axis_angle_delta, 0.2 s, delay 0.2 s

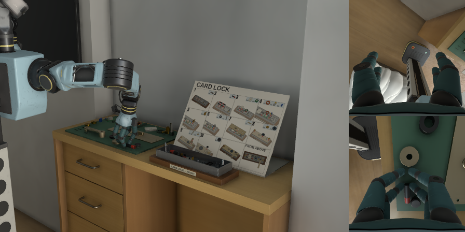R 335 -315 29, 3 23 -97, 99 -13 0, 5, tips 19 -11 131, 19 10 131, -19 13 132, -19 -13 132. L 299 301 257, 0 0 -100, 39 -92 0, 112, tips 19 66 131, 19 -66 131, -19 -66 131, -19 66 131. Base. Camera -967 -1399 613, 81 52 -27, 54 -84 0

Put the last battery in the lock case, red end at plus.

right position: 0.0 0.1 -0.1; rotation: 0.95 -0.28 -0.12 0.3; gripper: 2.1; thumb: 0.0 -0.8 0.0; index: 0.0 0.8 0.0; middle: 0.0 0.2 -0.2; ring: 0.0 -0.1 -0.3
left position: 0.0 0.0 0.0
base: 0.0 0.0 0.0
